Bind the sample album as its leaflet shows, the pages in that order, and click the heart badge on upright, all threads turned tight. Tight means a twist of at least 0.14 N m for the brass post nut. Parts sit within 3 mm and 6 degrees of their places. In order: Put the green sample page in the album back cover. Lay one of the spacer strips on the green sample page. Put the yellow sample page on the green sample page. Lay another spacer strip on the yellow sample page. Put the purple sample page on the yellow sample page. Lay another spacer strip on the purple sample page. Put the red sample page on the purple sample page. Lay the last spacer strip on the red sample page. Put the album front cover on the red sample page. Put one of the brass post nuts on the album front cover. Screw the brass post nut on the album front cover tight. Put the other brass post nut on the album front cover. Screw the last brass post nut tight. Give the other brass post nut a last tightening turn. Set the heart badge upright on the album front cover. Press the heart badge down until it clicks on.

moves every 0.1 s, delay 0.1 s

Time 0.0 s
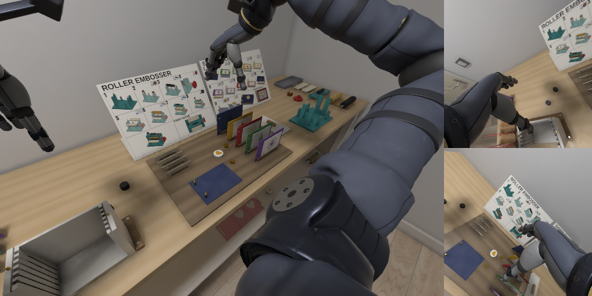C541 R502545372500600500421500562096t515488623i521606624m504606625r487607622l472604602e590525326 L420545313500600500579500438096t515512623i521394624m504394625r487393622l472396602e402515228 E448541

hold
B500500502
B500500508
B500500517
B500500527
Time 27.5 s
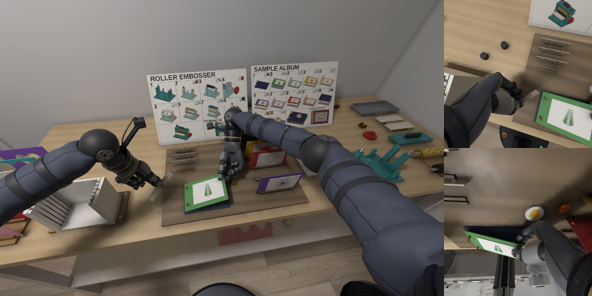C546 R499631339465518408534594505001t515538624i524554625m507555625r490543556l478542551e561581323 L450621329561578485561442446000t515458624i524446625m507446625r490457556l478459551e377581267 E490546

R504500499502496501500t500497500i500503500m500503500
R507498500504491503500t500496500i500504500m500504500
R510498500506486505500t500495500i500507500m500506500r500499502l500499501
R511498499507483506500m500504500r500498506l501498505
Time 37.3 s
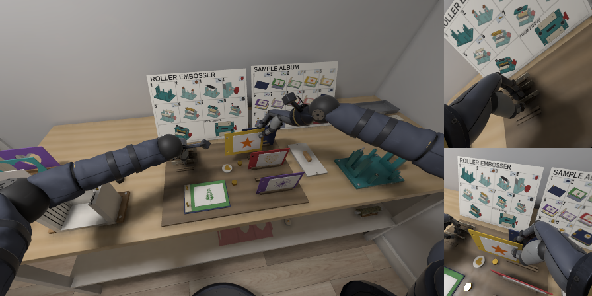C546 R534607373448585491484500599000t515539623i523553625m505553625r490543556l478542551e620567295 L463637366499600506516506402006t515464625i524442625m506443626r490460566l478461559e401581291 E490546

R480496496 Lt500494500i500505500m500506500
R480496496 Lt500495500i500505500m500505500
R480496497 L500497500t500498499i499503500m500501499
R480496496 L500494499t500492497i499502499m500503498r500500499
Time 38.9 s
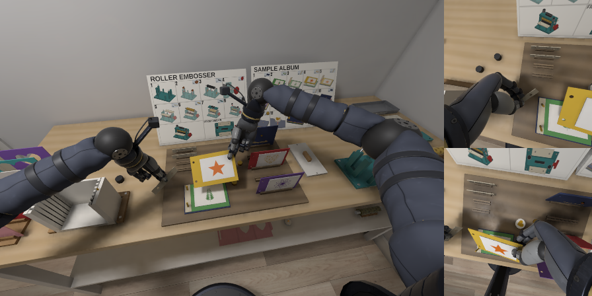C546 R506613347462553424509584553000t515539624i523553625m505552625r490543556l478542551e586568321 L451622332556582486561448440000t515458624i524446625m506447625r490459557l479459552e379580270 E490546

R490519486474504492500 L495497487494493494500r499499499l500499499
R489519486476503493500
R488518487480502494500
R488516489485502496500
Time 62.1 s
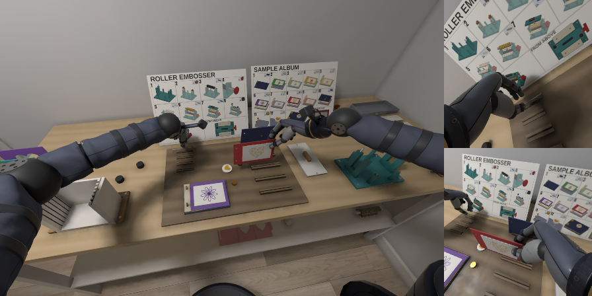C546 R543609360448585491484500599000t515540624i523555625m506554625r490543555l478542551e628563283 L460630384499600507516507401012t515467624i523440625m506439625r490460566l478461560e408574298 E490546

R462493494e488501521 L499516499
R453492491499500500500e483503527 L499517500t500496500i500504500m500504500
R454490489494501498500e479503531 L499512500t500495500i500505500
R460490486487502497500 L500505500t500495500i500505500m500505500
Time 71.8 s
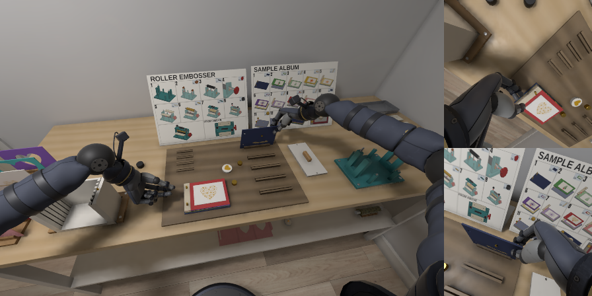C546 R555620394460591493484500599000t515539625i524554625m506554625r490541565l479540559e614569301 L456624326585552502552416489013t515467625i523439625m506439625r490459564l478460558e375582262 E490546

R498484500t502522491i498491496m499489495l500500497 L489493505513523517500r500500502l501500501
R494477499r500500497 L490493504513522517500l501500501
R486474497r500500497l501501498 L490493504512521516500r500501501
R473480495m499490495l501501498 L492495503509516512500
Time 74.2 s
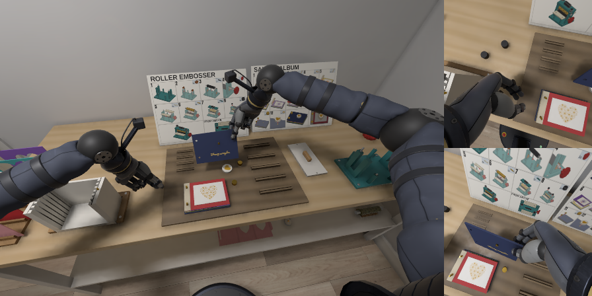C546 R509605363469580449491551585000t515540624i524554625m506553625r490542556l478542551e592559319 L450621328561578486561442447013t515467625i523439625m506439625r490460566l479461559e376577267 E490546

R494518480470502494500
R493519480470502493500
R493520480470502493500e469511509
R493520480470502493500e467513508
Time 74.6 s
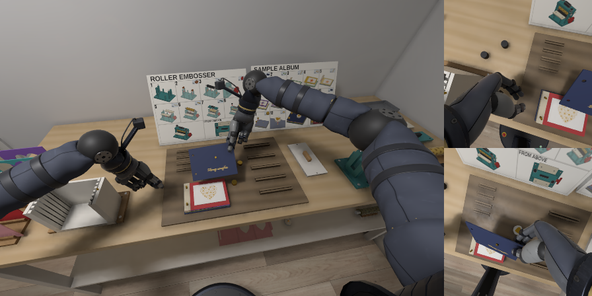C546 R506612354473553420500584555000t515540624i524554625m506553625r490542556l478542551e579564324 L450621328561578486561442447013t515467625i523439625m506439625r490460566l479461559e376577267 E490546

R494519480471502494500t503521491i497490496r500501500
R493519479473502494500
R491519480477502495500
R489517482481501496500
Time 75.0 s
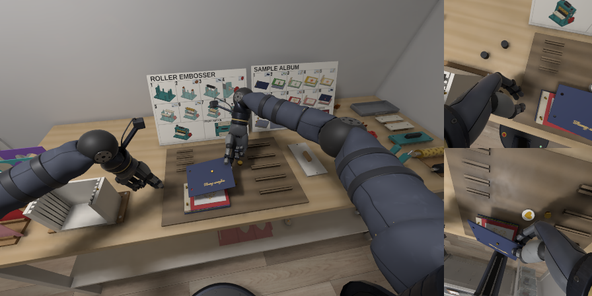C546 R503619344473520406509598518000t516540624i524555625m506553625r490543556l478542551e566572325 L450621328561578486561442447013t515467625i523439625m506439625r490460566l479461559e376577267 E490546

R491513486487501497500
R494509491492501498500
R497504496
hold
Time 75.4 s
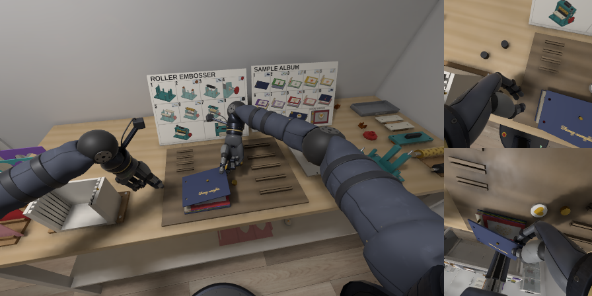C546 R500623340473507404513599504000t516540624i524555625m506553625r490543556l478542551e561577325 L450621328561578486561442447013t515467625i523439625m506439625r490460566l479461559e376577267 E490546

hold
Rt502521492m500491496
hold
R500503500499499500500
R500507500
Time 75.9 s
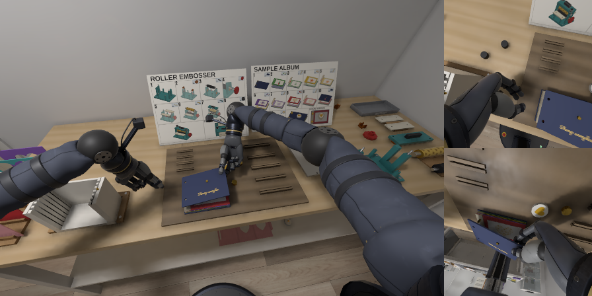C546 R500623340473508404513599504000t516540625i524555625m506553625r490543556l478542551e560577325 L450621328561578486561442447013t515467625i523439625m506439625r490460566l479461559e376577267 E490546

R500509499499499500500
R500508499
R500508500
R500509500
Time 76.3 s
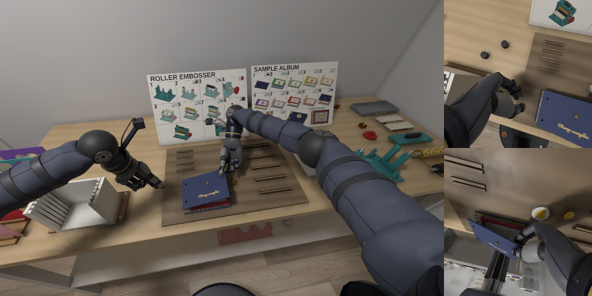C546 R500626340474506404513599503000t516540625i524555625m507553626r490543556l478542551e558579324 L450621328561578486561442447013t515467625i523439625m506439625r490460566l479461559e376577267 E490546

R500507500
R500504500
hold
hold
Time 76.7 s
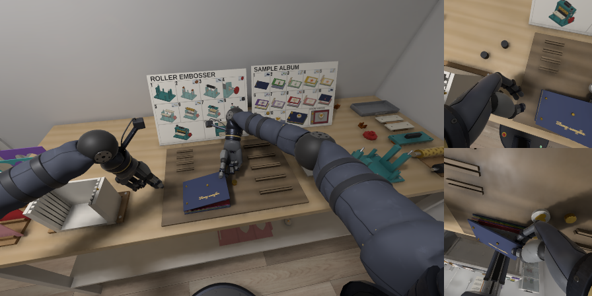C546 R500629340474506404513599503000t516540625i524555625m507553626r490543556l478542551e557580324 L450621328561578486561442447013t515467625i523439625m506439625r490460566l479461559e376577267 E490546

R500500500
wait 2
R500498499
R500497499500500499500t501516494i498492497m499494497
R500497500t500505498i499497499m500498499
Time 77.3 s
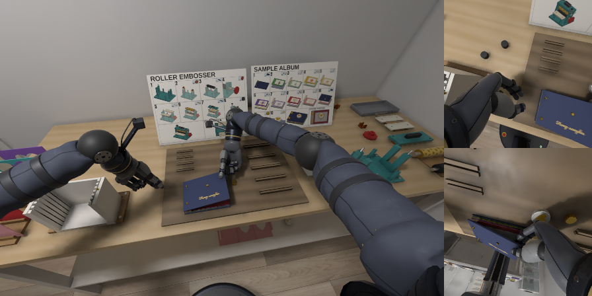C546 R500628340474507404513599503000t516540625i524555625m507553626r490543556l478542551e557580324 L450621328561578486561442447013t515467625i523439625m506439625r490460566l479461559e376577267 E490546

R500498500500499500500t500499500i500501500m500501500
R504499499503496499500t500498500i500502500m500502500
R509500498507493498500t500497500i500503500m500503500
R514500498510489498500t500496500i500504500m500504500e514486502
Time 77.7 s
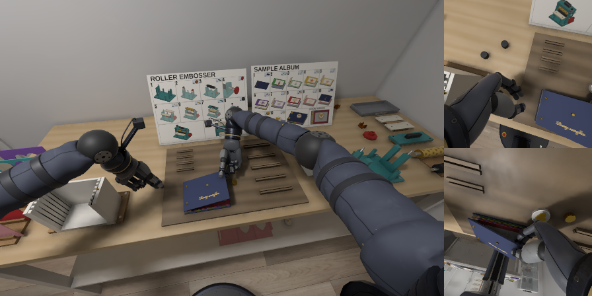C546 R501628340478510403514599507003t516538625i524557625m506555626r490543556l478542551e559578324 L450621328561578486561442447013t515467625i523439625m506439625r490460566l479461559e376577267 E490546

R516499498512487498500t499493500i500507500m500507500r500498503l501498502e516485502
R515497498513488498500t499495500m500505500r500498506l500499503
R513494499513490498500i500503500r500500505l501498506
R507484502512495498500t500498500i500502500m500502500r500500503l500499504
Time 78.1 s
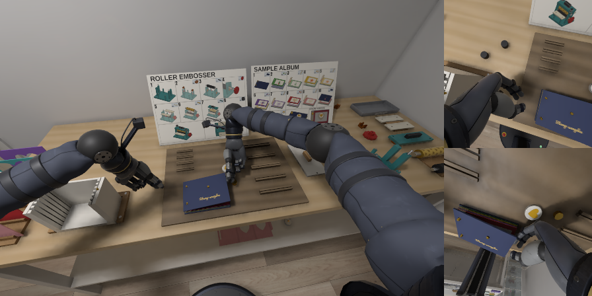C546 R508628339495528404514595527016t515532625i524564625m507562626r490541560l478540554e566572325 L450621328561578486561442447013t515467625i523439625m506439625r490460566l479461559e376577267 E490546

R501473506513501499500i500499500r500500502l500500503
R499468508516505502500r500500502l500500502
R500469508520507506500r500500502
R503475508523507510500r500500502
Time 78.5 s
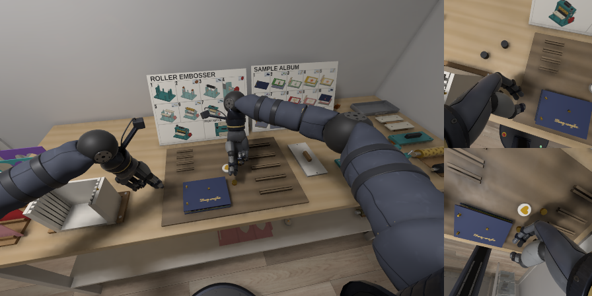C546 R509618342493548413515587547018t515530625i524563625m507563626r490541563l478540558e576563325 L450621328561578486561442447013t515467625i523439625m506439625r490460566l479461559e376577267 E490546

R506480508524507513500l501500501e546485485
R507483508525506515500
R507485507525506515500r500499501
R505488506521505512500
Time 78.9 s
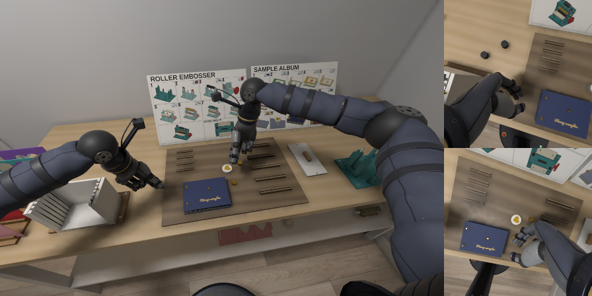C546 R510611346474573437505566575018t515530625i524563625m507563626r490541565l479539559e595559317 L450621328561578486561442447013t515467625i523439625m506439625r490460566l479461559e376577267 E490546

R504491504515504509500r500499501
R502495502508502505500
hold
hold
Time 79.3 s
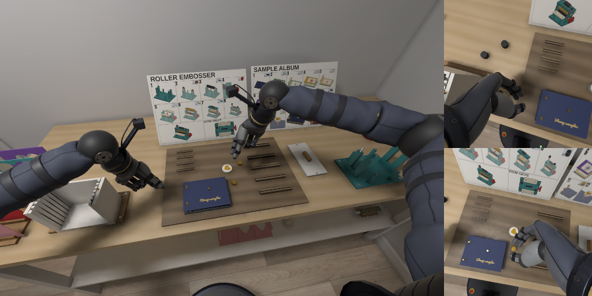C546 R511607348462580453503551586018t515530625i524563625m507563626r490540566l479539559e602560313 L450621328561578486561442447013t515467625i523439625m506439625r490460566l479461559e376577267 E490546

hold
hold
hold
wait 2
R512499502497507499500t500507500i500495500m500494500 L512500506503507502500t500507499i500492500m500492500
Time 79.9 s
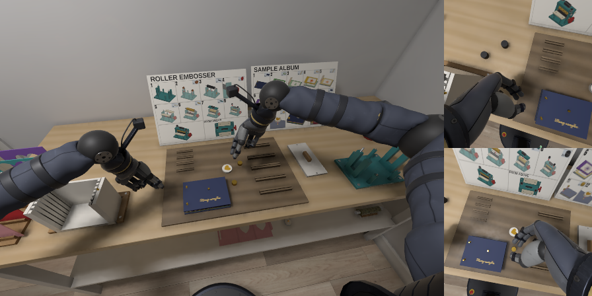C546 R511608348463580453503552586018t515530625i524563625m507563626r490540566l479539559e602560313 L450621328561578486561442447013t515467625i523439625m506439625r490460566l479461559e376577267 E490546

R525497504494514498500 L525501513507514505500t500510499i500490500m500490500
R539495506491520498500t500507500i500494500m500494500 L539501521510522509500e526500536
R547494507488524497500t500504499i500498500m500498499 L548501525512527511500m500496500
R551493508487526496500t500509497i499495499m499495498r500500499l500500499e519491484 L552501527514530511500
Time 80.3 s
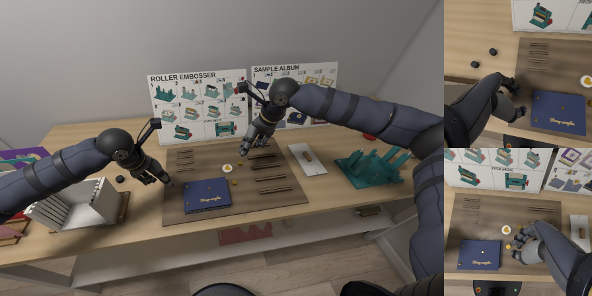C546 R523606350454576455523560577005t515537625i524557626m507557626r490540566l479539559e609558308 L461622334550585481550454427031t515476624i523430625m506430625r490460566l479461559e386577281 E490546

R550492508487527496500t500500499i500498500m500499500r500501500l500499500 L552502526514530511500
R549492507487527496500r500500501 L551502525514530511500
R548493506487526496500t500496501r500500501l500500501 L552502525514530510500e541494529
R539495505490521497500 L552502526514530510500e542492526
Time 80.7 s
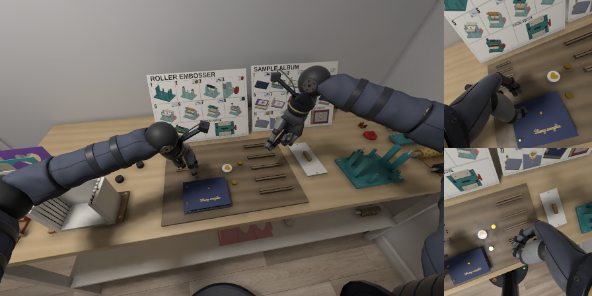C546 R544602354441571462552570549001t515539624i524555626m506555625r490540566l479539559e616555301 L482623345526595481517476404033t515477624i523429625m506429625r490460566l479461559e404576295 E490546

R527496504493514498500 L551502526515530511500e543492523
R513498502496507498500 L550503524514529510500e543494519
R503499501499502499500 L547504523513526509500e542495515
R499500500 L540508520509518506500e539499511
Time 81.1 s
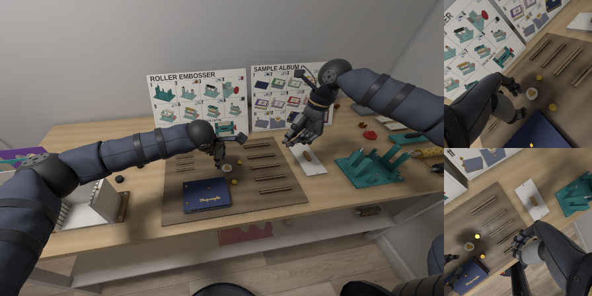C546 R553601355436569467562572532002t515538624i524555626m506556626r490540566l479539560e617555299 L503625356505600493477495403033t515477624i523429625m506429625r490460566l479461559e423573304 E490546

L534511517505509503500
L528512515502503500500
L522511512
L512507507
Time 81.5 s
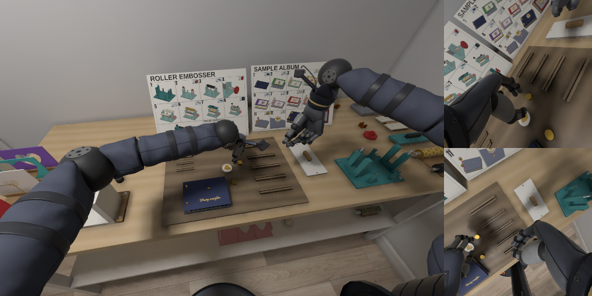C546 R553601355436569467562572532002t515538624i524555626m506556626r490540566l479539560e617555299 L517629364500600499464499407033t515477624i523429625m506429625r490460566l479461559e436574306 E490546

L504503502
hold
hold
L499505500
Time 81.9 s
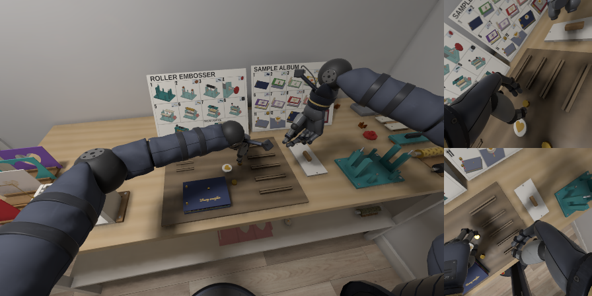C546 R553601355436570467562572532002t515538624i524555626m506556626r490540566l479539560e618555299 L519630365500600500465500406033t515477624i523429625m506429625r490460566l479461559e438575306 E490546

L499511500t501496500i500502500m500503499r500500499
L499517500t500498500m500502500r500500501
L499519500t501496500m500502500r500500499
L499516500t500498500i500502500m500502500r500500501
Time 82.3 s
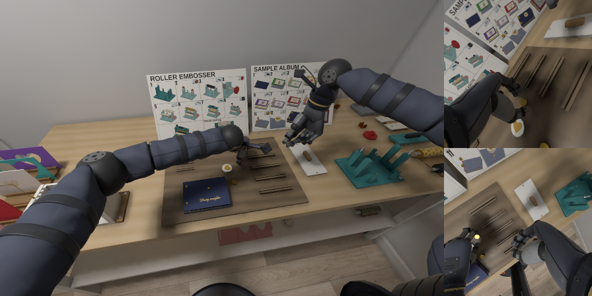C546 R553601355436569467561572532002t515538624i524555626m506556626r490540566l479539560e618555299 L519635365500600500465500406029t515475624i523431625m506431625r490460566l479461559e438579305 E490546

L500510500t500497500i500504500m500505500
L500505500t500497500i500504500
Li500504500m500505500
Lt500497500i500505500m500505500
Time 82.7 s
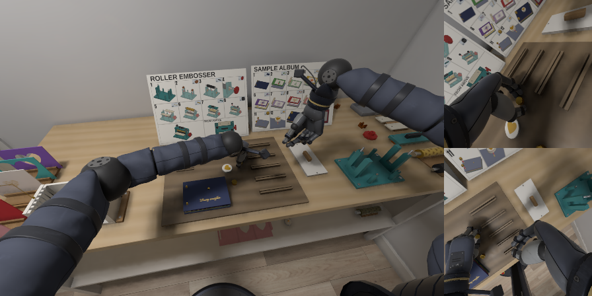C546 R553601355436569467561572532002t515538624i524555626m506556626r490540566l479539560e618555299 L519639365500600500465500406022t515472624i523435625m506435625r490460567l479461559e439580304 E490546

R498501499t500503501i500495500m500495500 L499499500t500497500m500505500
R491504496t500504501 L499491500t500496500i500505500m500505500e498492502
R482509492t500505500 L499482499t500501500i500505500m500501500e497487504
R471513488t500506498i499496499m500497499r500500499l500500499 L497475496501499500500i500505500
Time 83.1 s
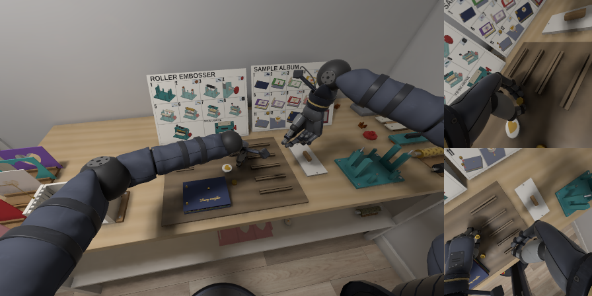C546 R551602354436569467561572532000t515540625i524551626m507552626r490540566l479539560e617555299 L519637365500600500465500406015t515470624i524440625m507440626r490460567l479461559e438578305 E490546

R464517484t500507497i499496498m499496498r500500498l500500498 L491474491500497500500i500505500
R461519483t500506498i499497499r500500497l501500497 L480481481500493500500i500505500
R461519483t500504499m500498499r500500497 L468491470500489500500i500506500
R461518483m500498499l500501498e484504515 L462498463500487500500t500495499i500502499m500503499r500500499
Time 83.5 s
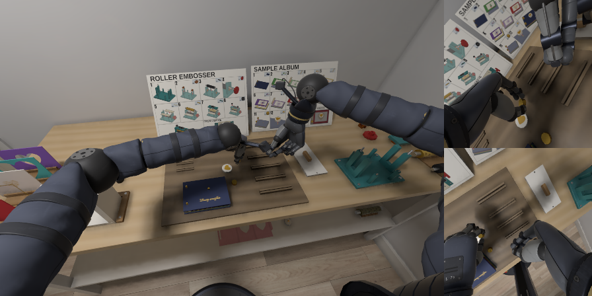C546 R536610348436569466562572532000t515542624i524550626m506550625r490540564l479539557e612559304 L513628359500600501472501404014t515472624i524446626m507440626r490460567l479461559e428575304 E490546

R461518483i499498499r500501498 L461499461499486500500t500490498i499503498m500506498r500500497l500500498e464501490
R461519483r500501499 L461500460499486501500t500495501i500501500m500505500r500500499l500500501
R462519483l501500501 L461499460499486501500t500498501m500504501r500500501l500500501
R462519483 L461500460499486500500t500499501m500503501
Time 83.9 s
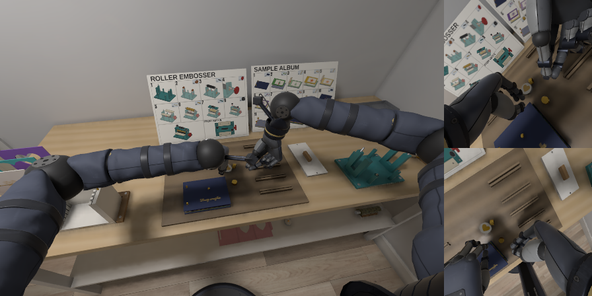C546 R519618341436569466562572532000t515542625i524550625m506551625r490541562l478540556e604561311 L496627343500600501492501400003t515465624i524449625m507445625r490460565l479461559e413577299 E490546

R461519483 L461500461499485500500t500495500m500505500e471503485
R461519483l500500499 L461500461499485501500t500495500
R463518484 L462500462499486501500t500495500m500502500
R471517487 L470504469499489501500t500495500
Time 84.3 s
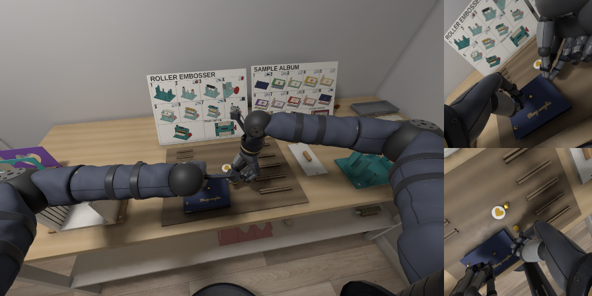C546 R502626333436569466561572532000t515542625i524551625m506551625r490541562l479540556e592567318 L480627326501600501513501401000t515461624i524449626m507449625r490460566l479461560e400578292 E490546

R480515491 L479508478499493501500t500495499i499503499m499502499r500500499l500500499
R490513496 L490508489t501491497i499505498m499505498r500500497l500500497
R497511499 L497506497499499500500t500493497i499504498m500504498l501500497
R501507500 Lt500497499i500502499m500501499r500500497
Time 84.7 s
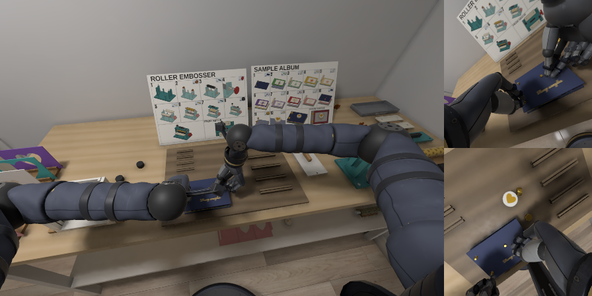C546 R495632330436569466561572532000t515542625i524551625m506550625r490541562l479540556e587570320 L472629318500600500522500402000t515458624i524450625m506450625r490460564l478461558e397581288 E490546

R501504500 Lt500497499m500501499r500500497l500499498
R500504499 Lr500499498
L500500500r500499498l500499498
Rl500500501
